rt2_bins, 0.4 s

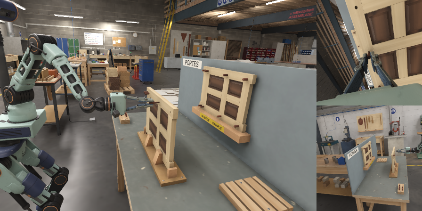R 684 -330 315, 100 1 -1, -1 0 -100, 12. Base. Camera 463 -1147 564, 30 91 -30, 95 -30 4

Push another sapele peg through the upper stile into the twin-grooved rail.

0 144 128 128 128 133 127 255 128 128 128
